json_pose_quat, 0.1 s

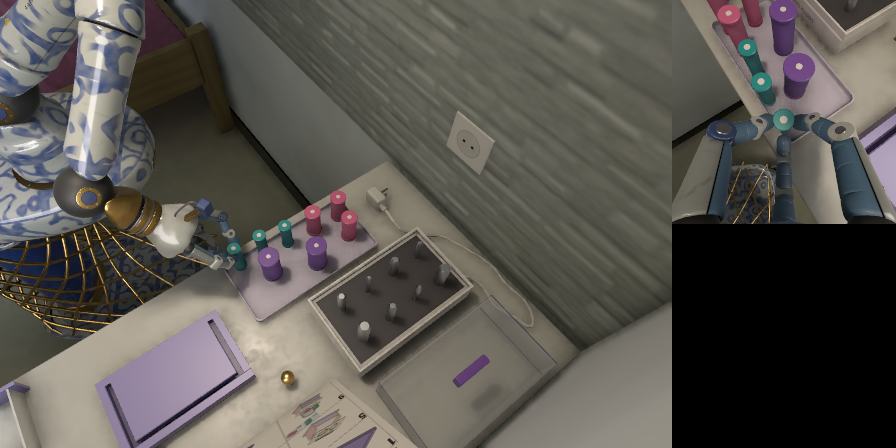R 395 -248 58, 62 -5 -78, -47 -82 -32, 21, tips 0 -20 146, 16 10 146, -15 8 145. Base. Camera 543 -632 749, 6 52 -85, 99 -13 0
{"arm": {"position": [0.395, -0.248, 0.058], "rotation": [0.073, -0.898, 0.287, -0.324], "gripper": 0.021, "thumb": [0.000, -0.020, 0.146], "index": [0.016, 0.010, 0.146], "middle": [-0.015, 0.008, 0.145]}, "base": [0.000, 0.000, 0.000]}

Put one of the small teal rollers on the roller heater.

{"arm": {"position": [0.396, -0.248, 0.066], "gripper": 0.005, "thumb": [0.000, -0.017, 0.145], "index": [0.013, 0.007, 0.145], "middle": [-0.013, 0.008, 0.145]}}
